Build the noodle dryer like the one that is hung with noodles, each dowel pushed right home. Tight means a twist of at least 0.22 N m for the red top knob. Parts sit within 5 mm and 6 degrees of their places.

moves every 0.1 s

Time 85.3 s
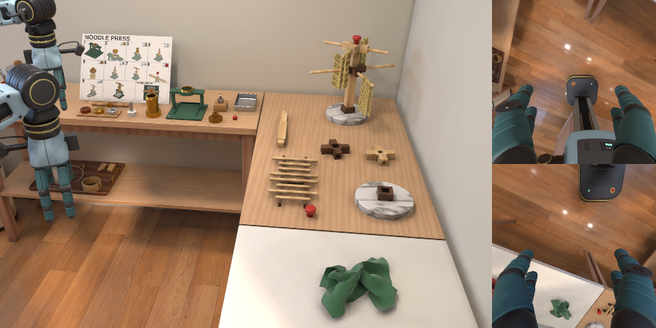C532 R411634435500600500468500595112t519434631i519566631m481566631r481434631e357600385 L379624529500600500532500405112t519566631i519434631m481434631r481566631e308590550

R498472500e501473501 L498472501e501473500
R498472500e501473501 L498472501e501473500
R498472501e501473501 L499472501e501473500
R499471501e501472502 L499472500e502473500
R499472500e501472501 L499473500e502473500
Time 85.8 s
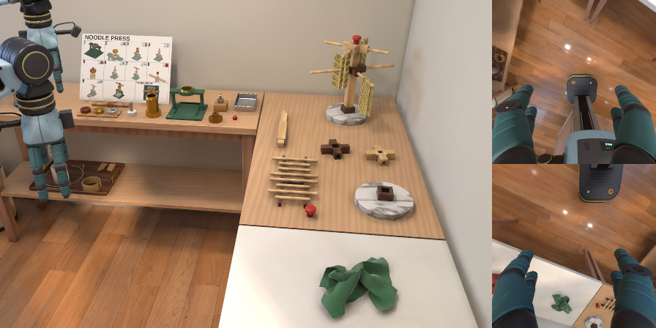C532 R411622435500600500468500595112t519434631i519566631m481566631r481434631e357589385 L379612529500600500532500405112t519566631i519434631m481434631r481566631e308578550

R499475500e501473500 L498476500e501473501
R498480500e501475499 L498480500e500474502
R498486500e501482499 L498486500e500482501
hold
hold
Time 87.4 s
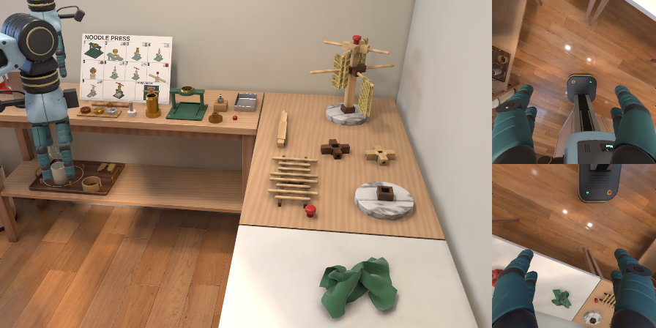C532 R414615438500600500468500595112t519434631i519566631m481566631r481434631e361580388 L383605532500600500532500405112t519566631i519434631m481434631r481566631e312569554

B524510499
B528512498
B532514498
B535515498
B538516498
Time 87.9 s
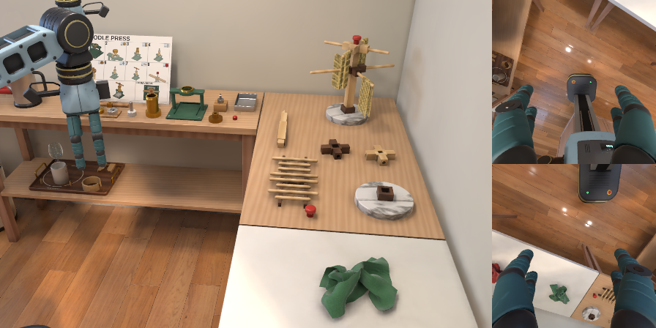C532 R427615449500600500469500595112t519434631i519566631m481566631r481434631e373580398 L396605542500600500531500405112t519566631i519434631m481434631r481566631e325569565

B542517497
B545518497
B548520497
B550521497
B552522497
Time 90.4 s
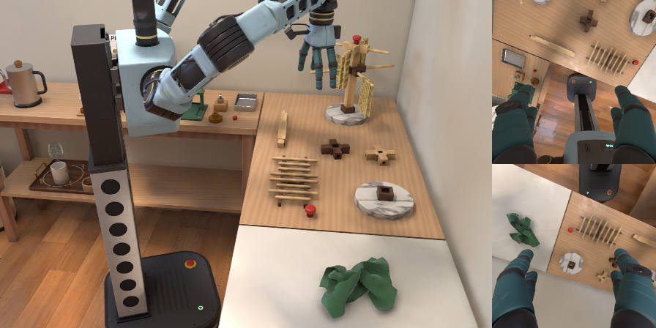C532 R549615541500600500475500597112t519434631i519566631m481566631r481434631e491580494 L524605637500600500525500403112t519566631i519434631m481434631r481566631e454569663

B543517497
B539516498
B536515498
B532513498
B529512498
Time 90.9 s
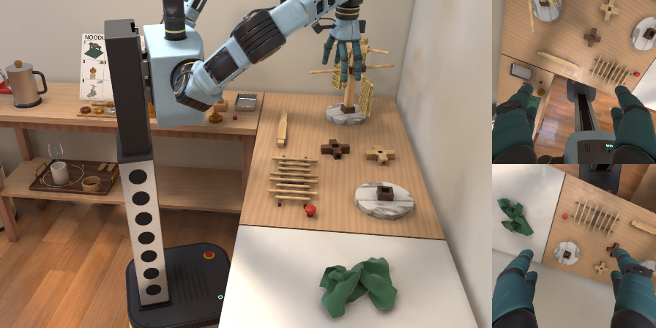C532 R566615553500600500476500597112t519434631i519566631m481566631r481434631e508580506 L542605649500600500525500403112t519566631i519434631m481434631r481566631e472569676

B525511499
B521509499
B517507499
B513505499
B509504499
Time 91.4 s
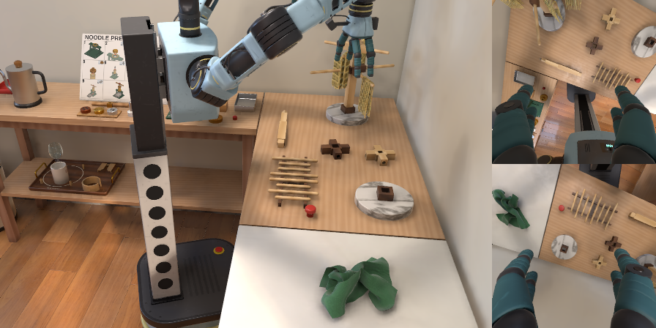C532 R575615560500600500476500597112t519434631i519566631m481566631r481434631e517580513 L551605655500600500524500403112t519566631i519434631m481434631r481566631e482569683

hold
hold
hold
hold
hold
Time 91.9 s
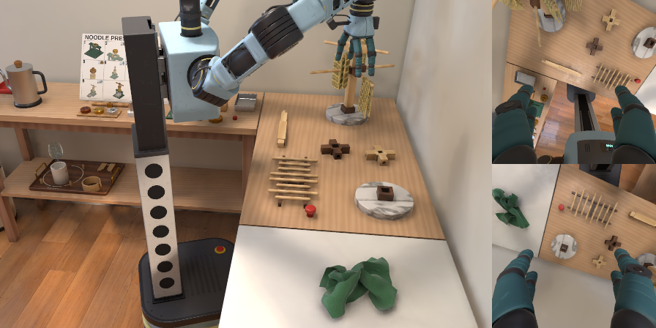C532 R575614560500600500476500597112t519434631i519566631m481566631r481434631e518580514 L551604655500600500524500403112t519566631i519434631m481434631r481566631e483569683

hold
hold
hold
hold
R502508499500493500500t500506500i500494500m500494500r500506500e507507498
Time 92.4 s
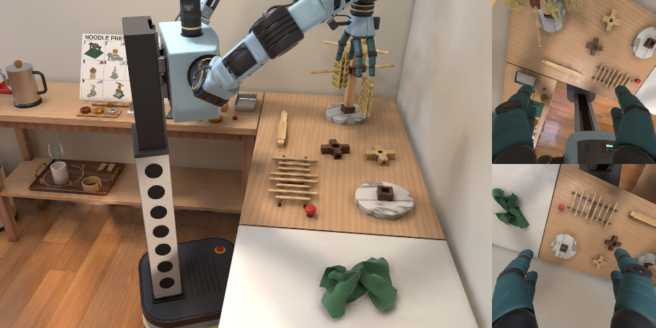C532 R576615560500600500476500597112t519434631i519566631m481566631r481434631e518580514 L552605656500600500524500403112t519566631i519434631m481434631r481566631e483569683

R507518499500485500500t500512500i500488500m500488500r500512500e512515496
R515532497500471500500t500512500
R520543496500459500500t500511500i500489500m500489500r500511500
R524551495500449500500t500511500i500489500m500489500r500511500
R525556494500445499500t500511500i500489500m500489500r500511500
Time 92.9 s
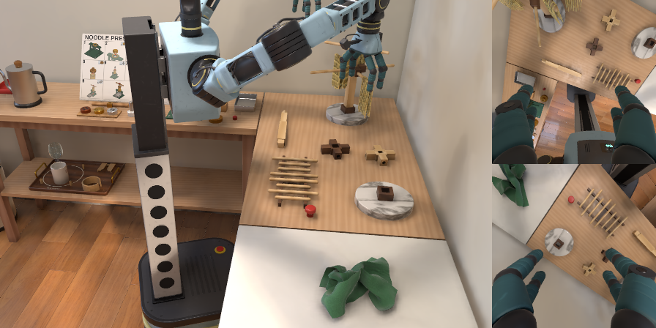C532 R582628559499600500438500579085t519450631i519551632m481551632r481449632e524588512 L552605656500600500524500403112t519566631i519434631m481434631r481566631e483569683

R525558494500442499500t500502500i500497500m500497500r500503500
R525560494500442499500t500511500i500482500m500482500r500518500e517525500
R525560495500441499500t500502500i500496500m500496500r500504500e517524503
R525561495500442499500e517525505
R524561495500442499500e516526506
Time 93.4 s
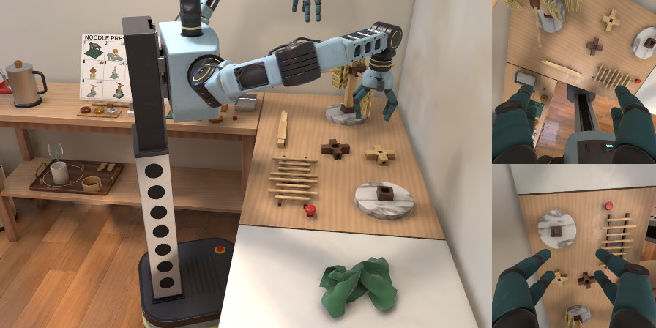C532 R593652556499600500400499508064t519459632i519540632m481540632r481460632e531598512 L552605656500600500524500403112t519566631i519434631m481434631r481566631e483569683

R523562494500442499500e517528508
R523563494501442499500e517529510
R522563494501442499500e517530512
R522563494500442499500
R521563494500443499500
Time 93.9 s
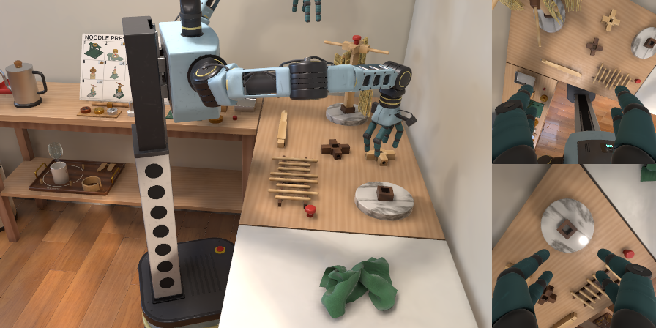C532 R603679554499600500427499432068t519458631i519542632m481542632r481458632e538610516 L552605656500600500524500403112t519566631i519434631m481434631r481566631e483569683

R519560494500445499500
R517555495500450499500
R511543496500461498500
R507530498501473498500
R502518500
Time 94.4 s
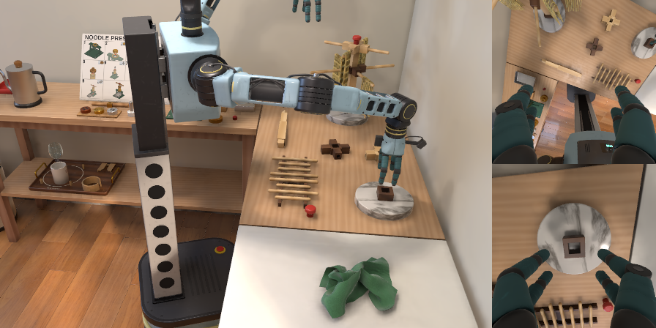C532 R610700552499600500483500401068t519458631i519542632m481542632r481458632e542622522 L552605656500600500524500403112t519566631i519434631m481434631r481566631e483569683

R500510500500494499500
R499505501
hold
hold
R499499500500500500500
hold
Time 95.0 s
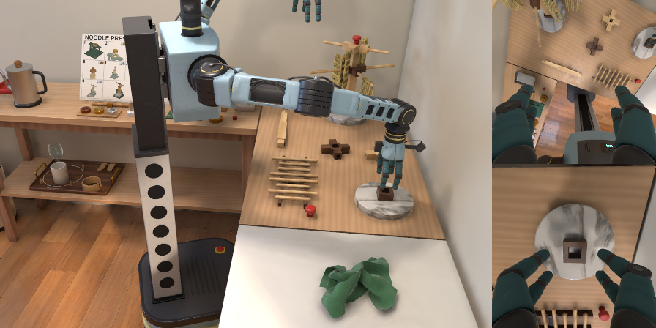C532 R610703552500600500489500401068t519458631i519542632m481542632r481458632e543624523 L552605656500600500524500403112t519566631i519434631m481434631r481566631e483569683

hold
hold
hold
hold
R497498501
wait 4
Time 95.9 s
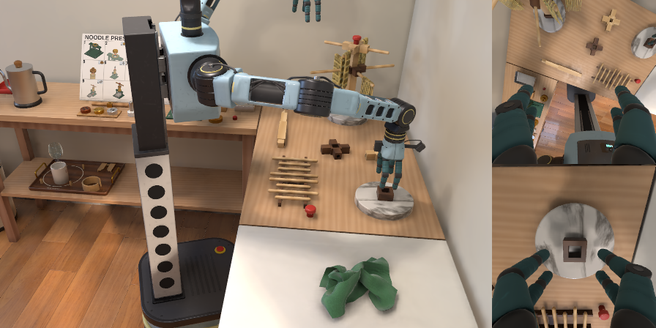C532 R610702552500600500488500401068t519458631i519542632m481542632r481458632e542623522 L552605656500600500524500403112t519566631i519434631m481434631r481566631e483569683

R500506499500502500500
R501514498500503500500
R501523499500503500500
R500527499
R499526500
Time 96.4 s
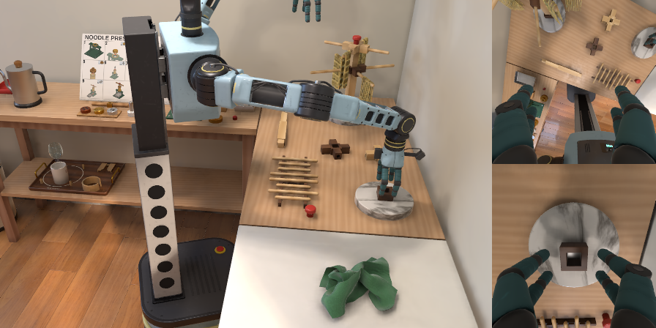C532 R610710551499600500486500401068t519458631i519542632m481542632r481458632e543627524 L552605656500600500524500403112t519566631i519434631m481434631r481566631e483569683

R499522500
R499515501
R499509501t500505500i500495500m500495500r500505500
Rt500511500i500489500m500489500r500511500
Rt500511500
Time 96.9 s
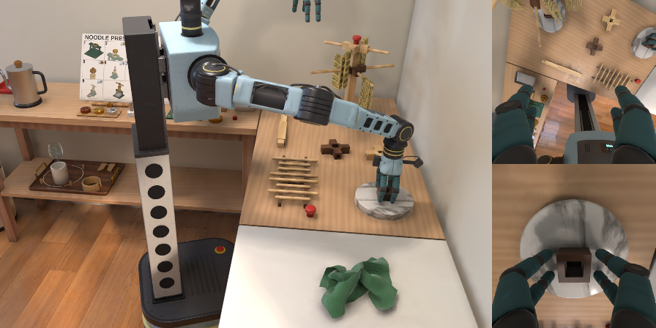C532 R610716551500600500485500401056t519464632i519536632m481536632r481464632e544631526 L552605656500600500524500403112t519566631i519434631m481434631r481566631e483569683

Rt500512499i500489499m500489499r500511499
Rt500504499i500494499m500494499r500506499
Rt500513497i500481495m500481495r500519495
Rt500522493i500467488m500467488r500532488
Rt500528489i500459481m500459481r500541481
Rt500527490
hold
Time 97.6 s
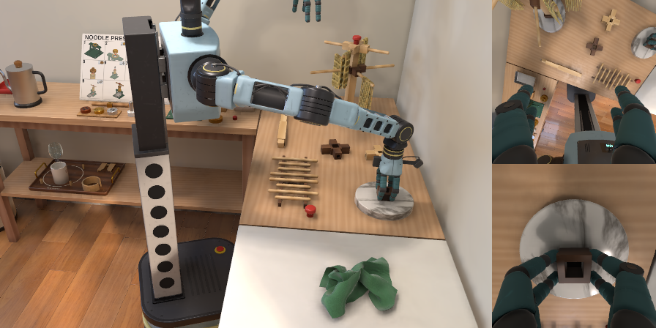C532 R610716551500600500486500401039t519473630i519528631m481528631r481473631e544631526 L552605656500600500524500403112t519566631i519434631m481434631r481566631e483569683

Rt500526491r500538482
Rt500525491i500461482m500461482
hold
R499497500
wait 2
R498496500
R496495500500498499500
R493495500500495499500
R490494501500491500500
R485494501500486500500
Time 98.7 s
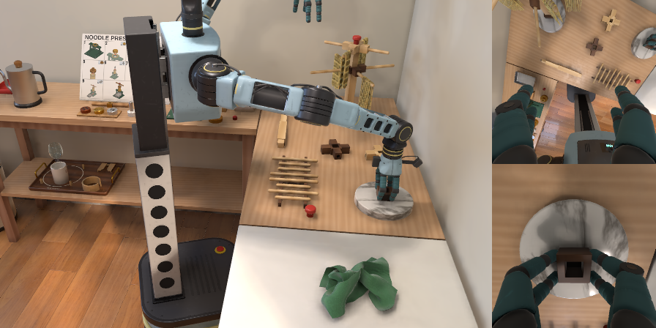C532 R610716551500600500490500401039t519473630i519528631m481528631r481472631e543630525 L553605656500600500524500403112t519566631i519434631m481434631r481566631e482569683

R481494502500482500500i500462483m500462483r500538483
R479494502500480500500e495490487
R479495503500479500500
R480495503500480500500
R483496503500482500500
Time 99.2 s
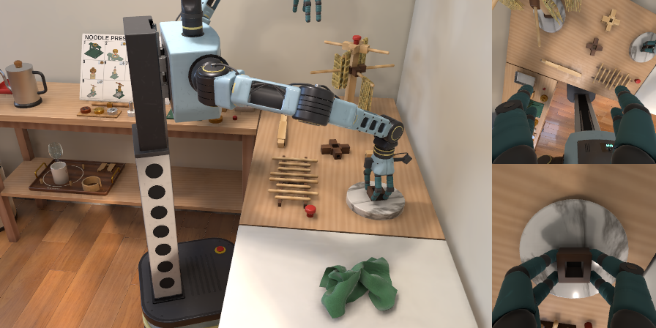C532 R603716552500600500516500401039t519473630i519528631m481528631r481472631e541627519 L552605655500600500524500403112t519566631i519434631m481434631r481566631e482569684

R486497502500486500500
R489497501500489500500
R491497501
hold
Rt500524492m500463483r500537483
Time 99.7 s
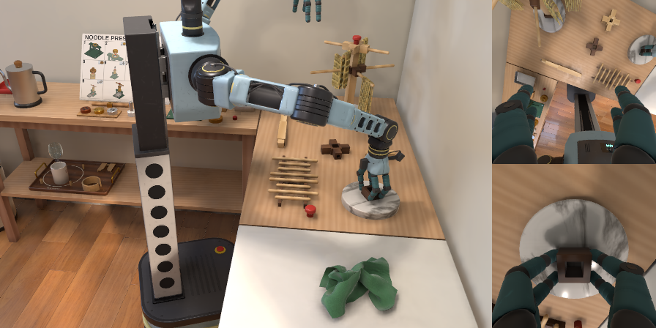C532 R600716552500600500529500404039t519473630i519528631m481528631r481472631e540626517 L552605656500600500524500403112t519566631i519434631m481434631r481566631e482569684

hold
hold
hold
R496497501500498500500
R495496501500497500500
R494496501500496500500
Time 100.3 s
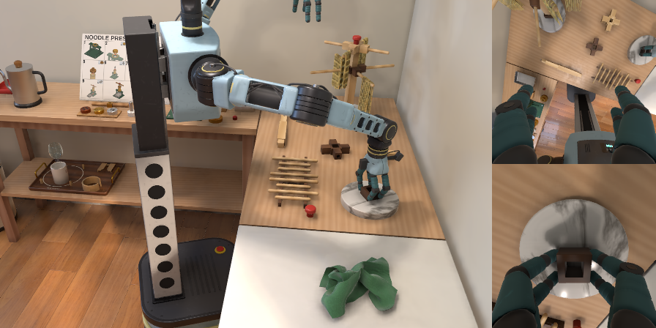C532 R599716552500600500531500405039t519473630i519528631m481528631r481472631e540626516 L552605656500600500524500403112t519566631i519434631m481434631r481566631e482569683

R494497501500496500500
hold
hold
R496497501
hold
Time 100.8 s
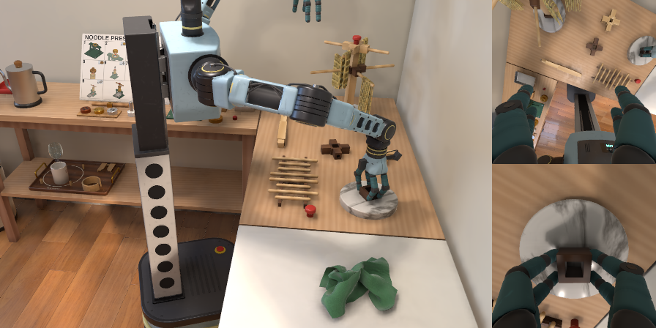C532 R598716552500600500534500406039t519473630i519528631m481528631r481472631e540626516 L552605656500600500524500403112t519566631i519434631m481434631r481566631e482569684

hold
hold
Rt500512497i500480494m500480494r500520494 L496511502500498500500t500488500i500512500m500512500r500488500e503505507
R498495501t501500500i500501500m500499500r500499500 L494524505500496500500e501509516
R498486501t500498500i500502500m500502500r500498500 L490544511499489501500t500489500i500511500m500511500r500489500e500516531
R498473501500500499500t500496500i500504500m500504500r500496500 L487559519499481502500t500489499i500510499m500510499r500490499e499523541
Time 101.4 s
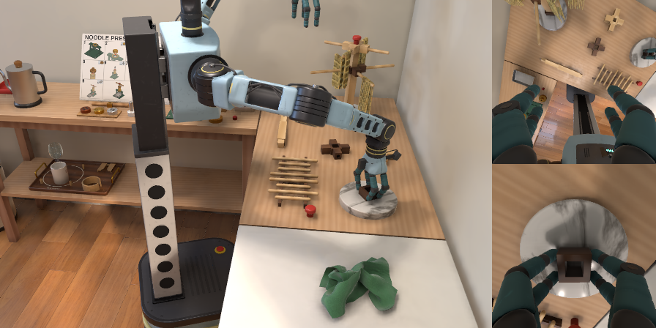C532 R598715552500600500534500406043t520471630i519530631m481530631r481470631e539626515 L551611657499600500529500404094t519555631i519445631m481445631r481555631e482571688

R496456499500500498500t499490500i500510500m500510500r500490500 L484570526498473503500t500489500i500511500m500511500r500489500e497527546
R494442497500501496500t499488500i500512500m500512500r500488500 L483575531498467504500t500489500i500511500m500511500r500489500e496533547
R490429493500501494500t500491500i500509500m500509500r500491500 L483577531497465504500t500488500i500512500m500512500r500488500e496539547
R485419489500501492500i500504500 L484579529496465504500t500489500i500511500m500511500r500488500e497545545
R481413487500501491500t500499501 L485581522496468504500t500495500i500510500m500510500r500490500e499546539
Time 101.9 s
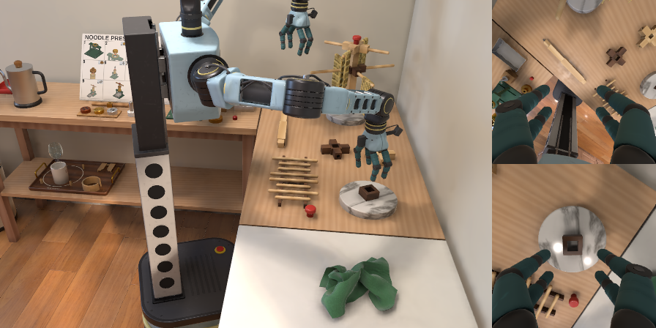C532 R596691551507600500533498406065t519459630i519541631m481541631r481460631e533616506 L545642668495600495567500426062t519538631i519460631m481460631r481540631e480584708

R479411485500502490500 L486583512496472504500t500496500i500505500m500505500r500495500e502547532
R478410484499502489500 L487584498495474504500i500501500m500501500r500499500
R478411483499502488500 L487583485494474503500t500493499i500507499m500507499r500492499e510540515
R477411482499503488500 L486582479494470502500t500499500i500501500m500501500r500499500e511537510
R477412482499503488500 L485581478494468502500i500501500m500501500r500499500e510542510
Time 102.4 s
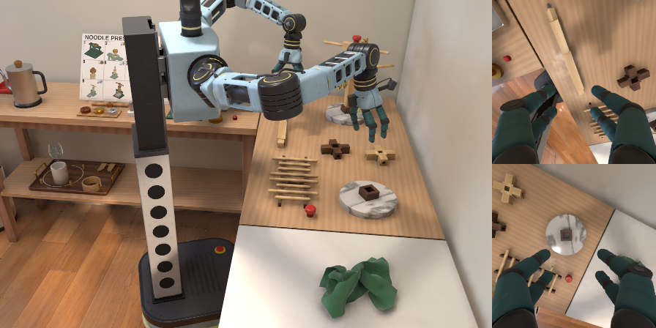C532 R588654544524597500530492405066t519459631i519541631m481541631r481459631e518610493 L540677667493599486591500458048t519532631i519467631m481467631r481532631e483602717

R477412482498503488500 L488578484495471501500e510541507
R478416483498503488500 L491573490496477500500e510543505
R481429486498502491500 L495559495498485499500e507534503
R485446489499502494500 L497543498
R491467493 L499526499
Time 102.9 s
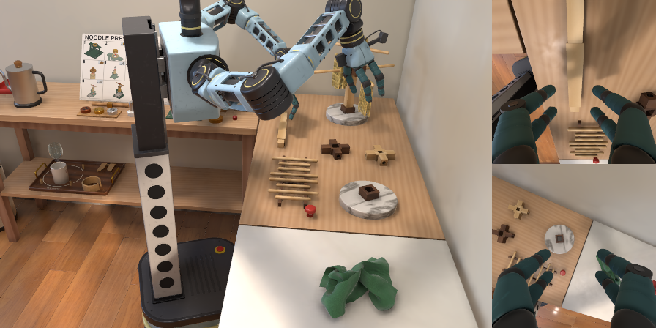C532 R580623538538592497525487404066t519459631i519541631m481541631r481459631e511606490 L537705663497598480599500487051t519534631i519466631m481466631r481534631e486617719

L499514500
L499506500500500500500
hold
R498499500
hold
hold
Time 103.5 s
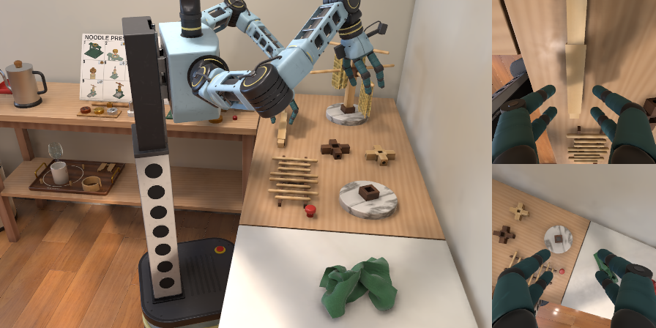C532 R579619537539592497524486404066t519459631i519541631m481541631r481459631e511605490 L537709663497598479599500488051t519534631i519466631m481466631r481534631e487619719

hold
hold
R499501501
hold
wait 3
R499499500 L499507500
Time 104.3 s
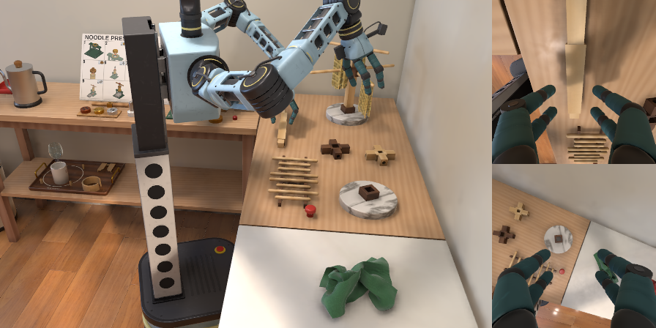C532 R579619537539592497524486404066t519459631i519541631m481541631r481459631e511605490 L537708663497598479599500488051t519534631i519466631m481466631r481534631e487619719

L499515499
L499524499
L499528500
L499526500
L499520500
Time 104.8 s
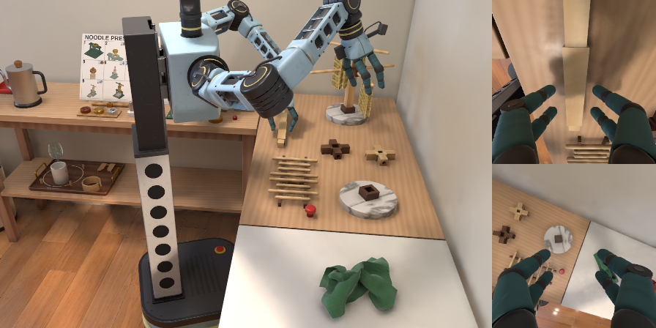C532 R579619537539592497524486404066t519459631i519541631m481541631r481459631e511605490 L537717662497598479599500488051t519534631i519466631m481466631r481534631e490623717

Re501500500 L499513500e501513500
L499508500t500494500i500506500m500506500r500494500e499511501
Re499497500 Lt500488500i500512500m500512500r500488500e498509502
Lt500488500i500512500m500512500r500488500
Lt500489500i500512500m500512500r500488500
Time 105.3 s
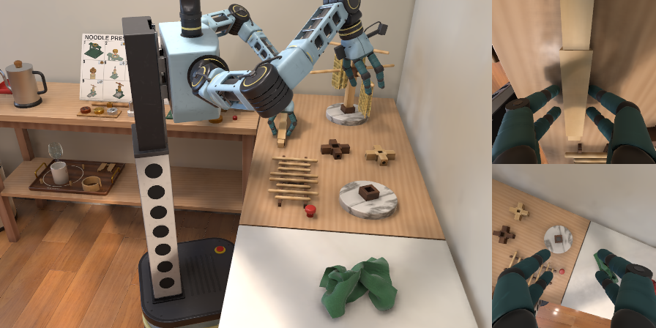C532 R579619537539592497524486404066t519459631i519541631m481541631r481459631e511605490 L537721662497598479599500488034t519524631i519474631m481474631r481525631e490627717

Lt500493498i500511497m500511497r500489497
Lt500485494i500523491m500523491r500477491
Lt500477489i500535481m500535481r500466481
Lt500478490i500533483m500533483r500468483
Li500533482m500533482
